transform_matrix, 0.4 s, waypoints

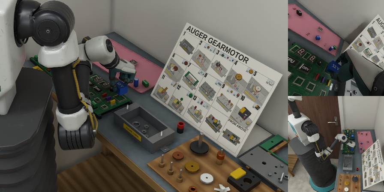R 356 -339 72, 1 1 -100, 68 -74 0, 18, tips 15 25 124, 15 70 125, 7 45 62, -10 42 56, -22 41 51. Base. Camera -1056 -419 1039, 81 0 -58, 4 -100 6
matrix: 0.737 0.676 0.007 0.356 0.676 -0.737 0.008 -0.339 0.011 -0.002 -1.000 0.072; gripper: 0.018; thumb: 0.015 0.025 0.124; index: 0.015 0.070 0.125; middle: 0.007 0.045 0.062; ring: -0.010 0.042 0.056; little: -0.022 0.041 0.051
base: 0.000 0.000 0.000

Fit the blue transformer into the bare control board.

matrix: 0.737 0.675 -0.001 0.353 0.675 -0.737 0.013 -0.338 0.008 -0.010 -1.000 0.058; gripper: 0.002; thumb: 0.016 0.037 0.122; index: 0.016 0.057 0.122; middle: 0.007 0.044 0.063; ring: -0.010 0.042 0.057; little: -0.021 0.041 0.051
